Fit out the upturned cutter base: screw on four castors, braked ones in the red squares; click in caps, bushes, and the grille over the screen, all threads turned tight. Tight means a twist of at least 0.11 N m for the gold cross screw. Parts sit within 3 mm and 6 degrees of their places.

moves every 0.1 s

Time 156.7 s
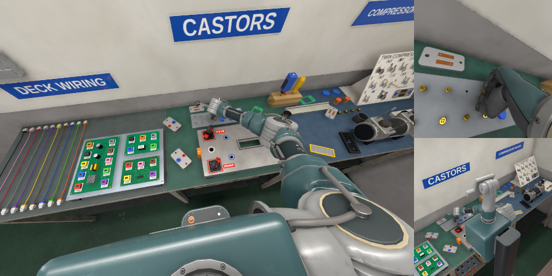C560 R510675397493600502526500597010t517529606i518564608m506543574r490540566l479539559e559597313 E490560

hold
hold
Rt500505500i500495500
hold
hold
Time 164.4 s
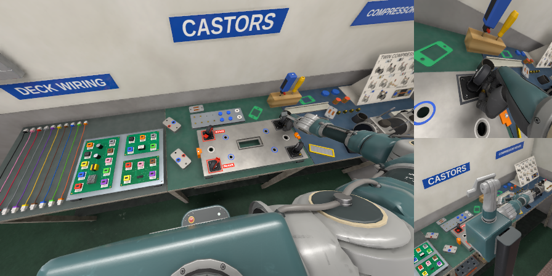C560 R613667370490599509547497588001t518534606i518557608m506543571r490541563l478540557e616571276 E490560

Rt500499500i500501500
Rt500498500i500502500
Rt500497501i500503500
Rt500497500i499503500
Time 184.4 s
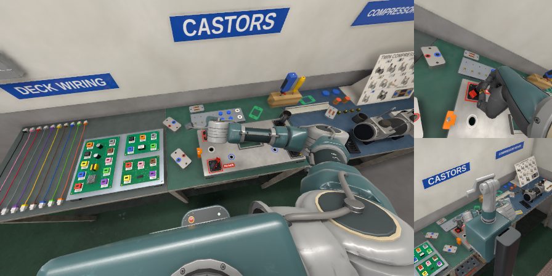C560 R501644343484598508512494599000t517535606i519557608m507543571r490540564l479540558e588592300 E490560

R520502446501515500500e512511480
R520503445501515500500e510513480
R520503446500514501500e508513479
R519507449500513500500e507514478
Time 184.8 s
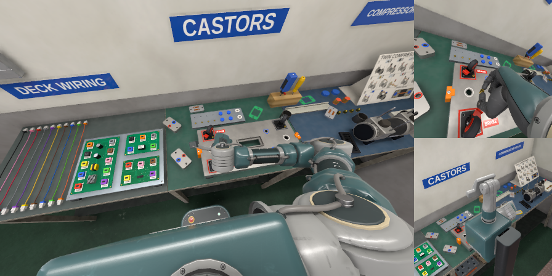C560 R510644322484598513532493594000t517535606i519557608m507543571r490540564l479540558e593597292 E490560

R517511454500512500500e504514478
R513518463500510500500e502514480
R509525474500507499500e502512483
R505530485500504499500e500509488
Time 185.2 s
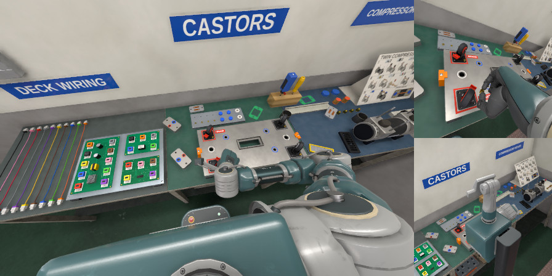C560 R516651308486598516546492589000t517535606i519557608m507543571r490540564l479540558e594603284 E490560

R501531492
R500527497
R499521499
R499513499
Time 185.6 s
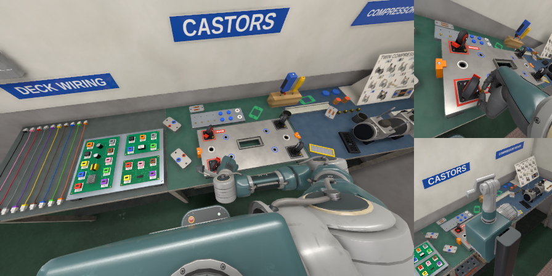C560 R517662306487598516547492588000t517535606i519557608m507543571r490540564l479540558e593606281 E490560

R499507499
R499503499
hold
hold
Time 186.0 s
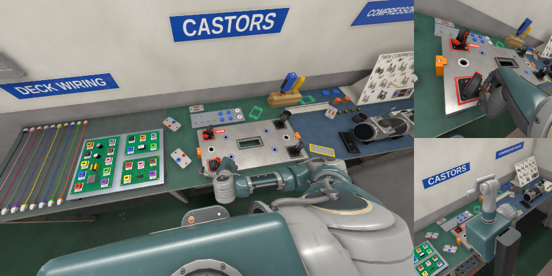C560 R517664306487598516547492588000t517535606i519557608m507543571r490540564l479540558e593606281 E490560

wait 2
R500500499
R500501499
R500503499
R499504499
R499504499
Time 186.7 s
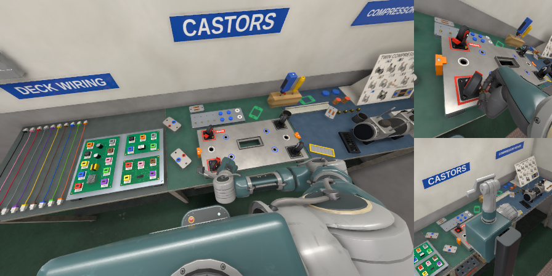C560 R517665306487598516547492588000t517535606i519557608m507543571r490540564l479540558e593606281 E490560

R499503499
hold
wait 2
R499500499
R499501499
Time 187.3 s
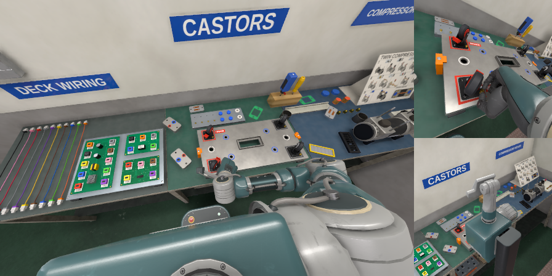C560 R517666306487598516547492588000t517535606i519557608m507543571r490540564l479540558e593607281 E490560

hold
R500501499
hold
hold
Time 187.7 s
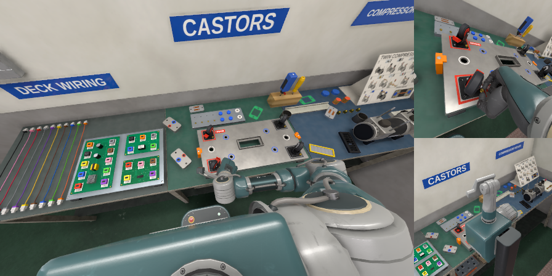C560 R517667306487598516547492588000t517535606i519557608m507543571r490540564l479540558e593607280 E490560

R499500499t501501500
hold
hold
Rt500501500
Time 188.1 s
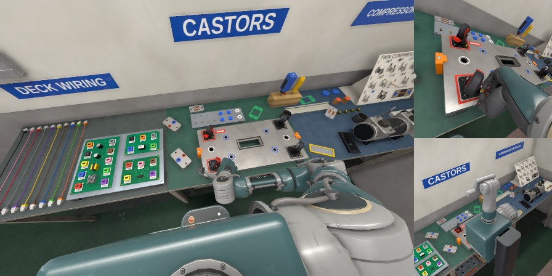C560 R517667306487598516547492588000t518535606i519557608m507543571r490540564l479540558e593607280 E490560

Rt499500500i500501500
Rt500498500i500502500
Rt500497500i500502500
Rt500497500i500503500
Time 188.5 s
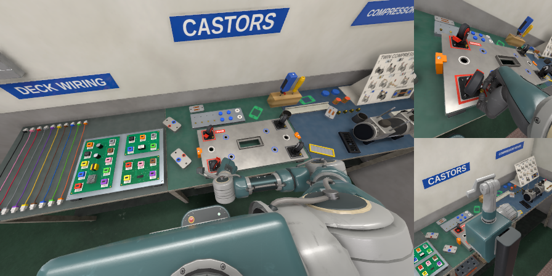C560 R517667306487598516547492588002t517534606i519558608m507543571r490540564l479540558e593607280 E490560

Rt500497500i499505500m500500501r500500501l500500501
Rm500500502
Rt500499500r500500502l500500501
Rl500500501
Rm500500501
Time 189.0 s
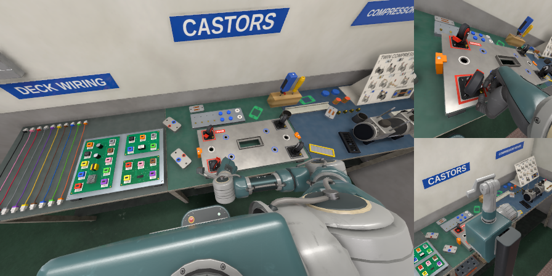C560 R517667306487598516547492588008t517530606i518563608m507543574r490540566l478539559e593607280 E490560

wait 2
R499496499t500499500i500501500
R499492499
R500485499e503494504
R500479499e504492506
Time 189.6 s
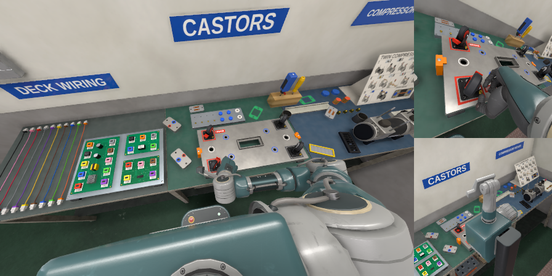C560 R517665306487598516547492588009t517530606i518564608m507543574r490540566l478539559e593606281 E490560

R499471500
R499466501500499500500
R498466507500496500500
R498471514500493500500
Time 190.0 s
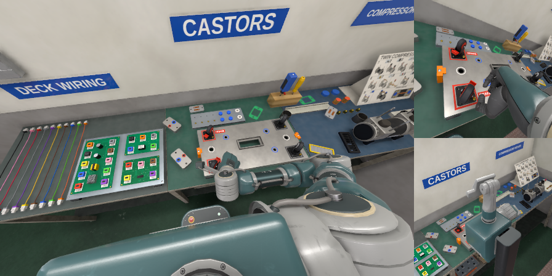C560 R517651308486598516545492589009t517529606i518564608m507543574r490540566l478539559e595603284 E490560

R497478525499489499500e513476514
R497484533499485499500e515469514
R496489539499482499500e517467512
R496492541499480499500
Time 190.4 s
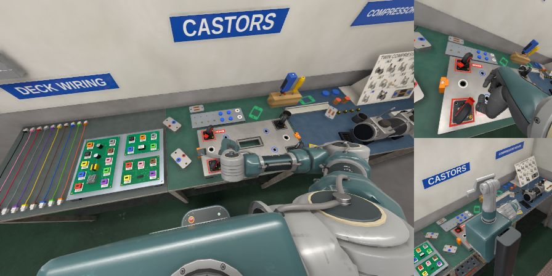C560 R516644320485598511527493596009t517529606i518564608m507543574r490540566l478539559e599592289 E490560

R495494542499480499500
R495496543499480500500
R495499544499480500500
R496500543499481499500
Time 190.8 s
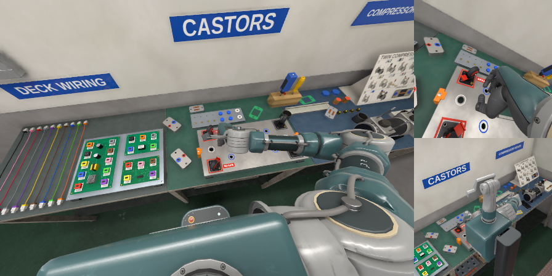C560 R514642335484599505502495600009t517529606i518564608m507543574r490540566l478539559e603583292 E490560

R496501539499483499500e499485511
R496502533500485499500
R497502523500489500500
R498502514500493500500
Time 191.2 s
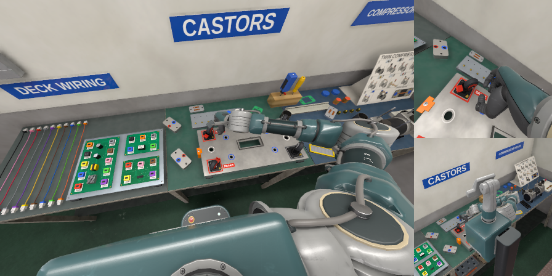C560 R513643351485599500477497597009t517529606i518564608m507543574r490540566l478539559e601578296 E490560

R499500506
R499500501
hold
hold
R499500499 B500498502
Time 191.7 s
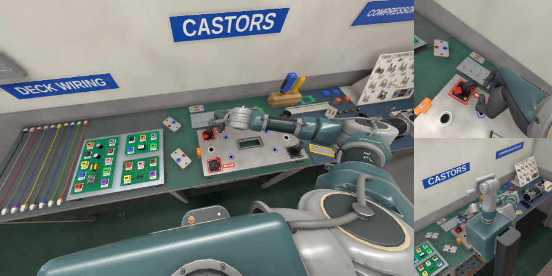C560 R512643353485599500475496597009t517529606i518564608m507543574r490540566l478539559e601578297 E490560

B498491509
B496482519
B494472530
B494464538
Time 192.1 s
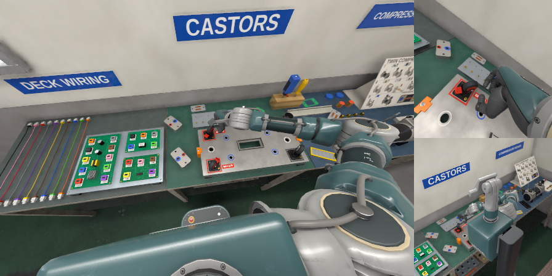C560 R513643353485599500475496597009t517529606i518564608m507543574r490540566l478539559e602578297 E490560

B493457544
B492453549
B491450552
B492450553
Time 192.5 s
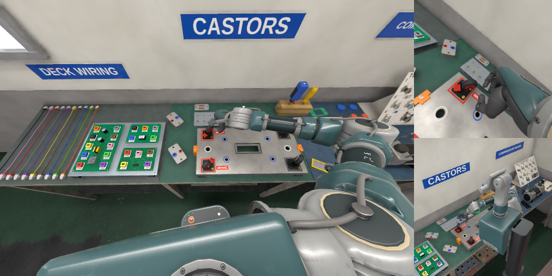C560 R514644353485599499475497597009t517529606i518564608m507543574r490540566l478539559e603578295 E490560

B493450554
B492454548
B492460541
B494468534
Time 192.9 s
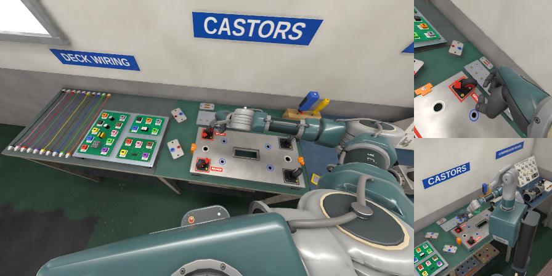C560 R514643351485599500475496597009t517529606i518564608m507543574r490540566l478539559e604577294 E490560

B497478525
B498487515
hold
hold
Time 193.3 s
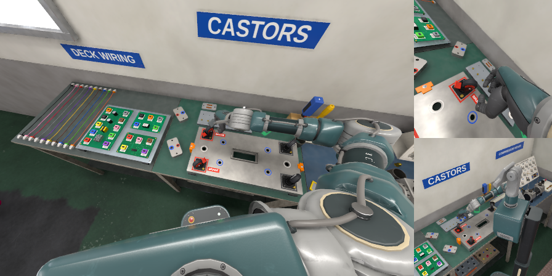C560 R513643352485599500475496597009t517529606i518564608m507543574r490540566l478539559e603578294 E490560

hold
hold
hold
hold
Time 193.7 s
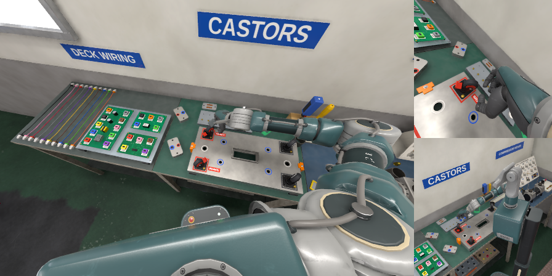C560 R514643352485599500475496597009t517529606i518564608m507543574r490540566l478539559e604578295 E490560

hold
hold
R501501504500498500500
R500504511500496500500
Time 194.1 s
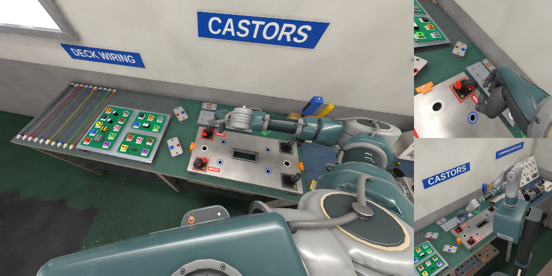C560 R514643353485599499473497596009t517529606i518564608m507543574r490540566l478539559e603578295 E490560

R500508522500492499500
R500513529500488499500
R499519535500485499500
R499526536499483499500
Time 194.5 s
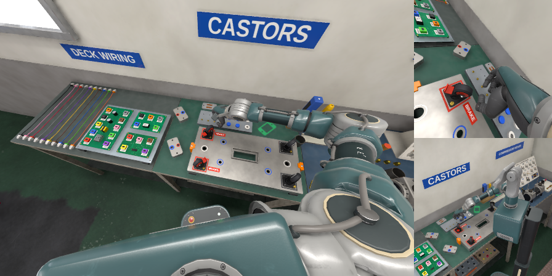C560 R513650366487599496457498590009t517529606i518564608m507543574r490540566l478539559e599578300 E490560

R498532536500482499500
R499535534500482499500
R499536529501485499500
R500534525501487499500
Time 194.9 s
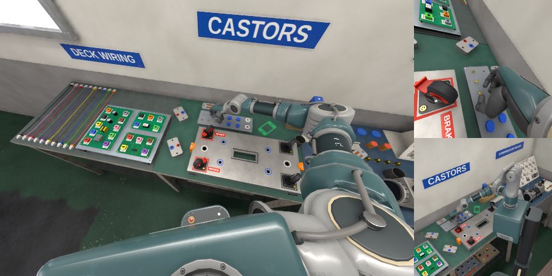C560 R512664379490599492437499578009t517529606i518564608m507543574r490540566l478539559e587579309 E490560

R500531516501491499500
R500526509501494500500
R501519502
R501513499
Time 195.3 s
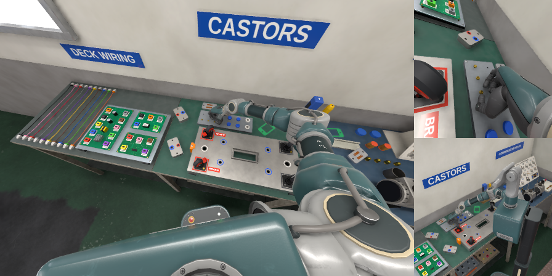C560 R512673383491599492431500572009t517529606i518564608m507543574r490540566l478539559e578587310 E490560

R501507498
R501504498
hold
R501501498
hold
Rt500500501
hold
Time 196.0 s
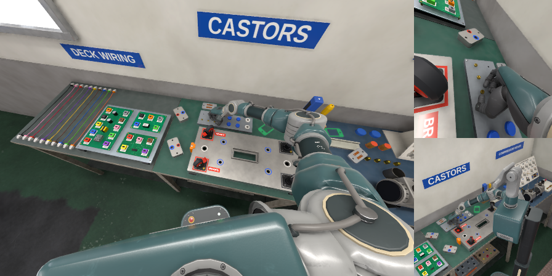C560 R511675383490599492431499573009t518529606i518564608m507543574r490540566l478539559e577588310 E490560

R501499498
R501498497
hold
hold
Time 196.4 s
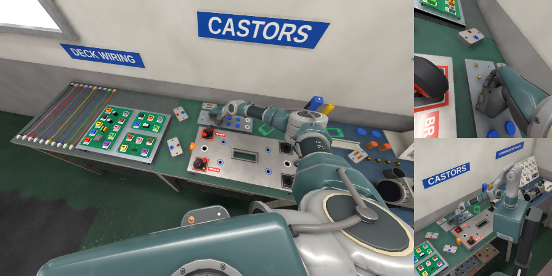C560 R511675383491599492431499572009t518529607i518564608m507543574r490540566l478539559e577588310 E490560

R501500498
R501502498
R501502497
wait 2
Rt500503500i500497500
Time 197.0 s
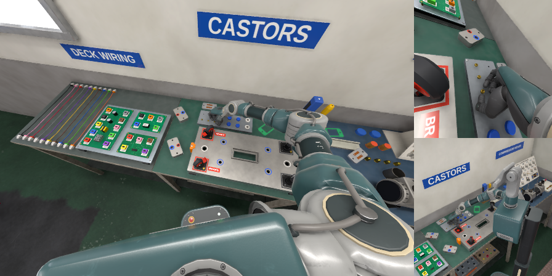C560 R512675383491599492431499573009t517530606i518564608m507543574r490540566l478539559e577588310 E490560

Rt500505500i500495500
hold
Ri501495500
Ri501495500
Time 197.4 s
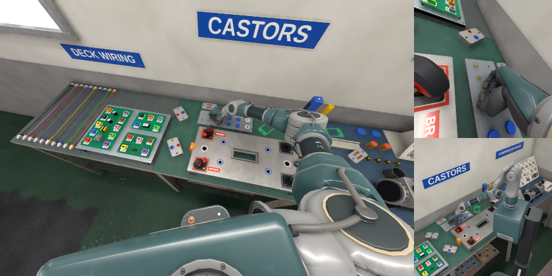C560 R512675383491599492431499573002t518534606i518559608m507543574r490540566l478539559e577588310 E490560

Rt500501500i501495500
Rt500498500i500500499
Rm500500499r500500499l501500499
Rm500500498r500500498
